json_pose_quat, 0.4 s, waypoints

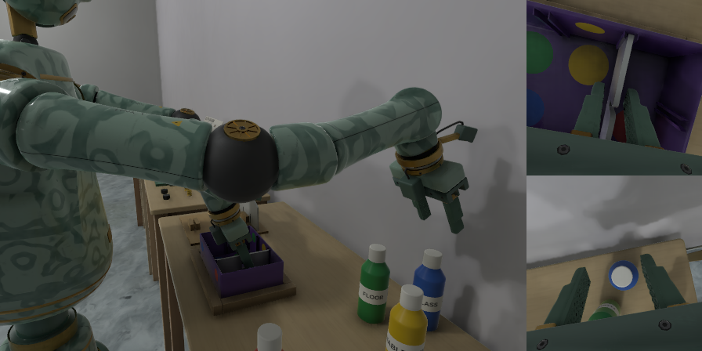R 713 -353 217, 50 0 -87, 1 -100 1, 56. L 434 -95 54, 34 0 -94, 0 -100 0, 22. Base. Camera 213 -737 438, 37 89 -26, 93 -38 1
{"right": {"position": [0.713, -0.353, 0.217], "rotation": [0.002, 0.967, 0.006, 0.256], "gripper": 0.056}, "left": {"position": [0.434, -0.095, 0.054], "rotation": [0.000, -0.985, -0.001, -0.175], "gripper": 0.022}, "base": [0.000, 0.000, 0.000]}

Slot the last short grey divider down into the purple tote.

{"right": {"position": [0.712, -0.352, 0.218], "rotation": [0.002, 0.966, 0.006, 0.257]}, "left": {"position": [0.433, -0.095, 0.070], "rotation": [0.001, -0.985, -0.001, -0.173]}, "base": [0.000, 0.000, 0.001]}
